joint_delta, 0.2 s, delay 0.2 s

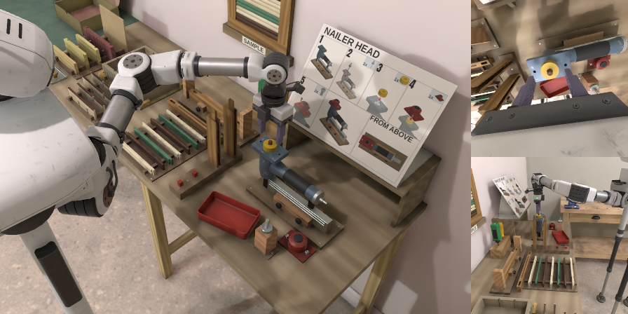R joints -45 101 85 92 79 94 127, 778 -19 237, -1 -1 -100, 8 -100 1, 58. Torso joints 675. Base. Camera 92 -714 1110, 44 55 -70, 78 -62 0

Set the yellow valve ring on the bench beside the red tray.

R498479521512521479495500
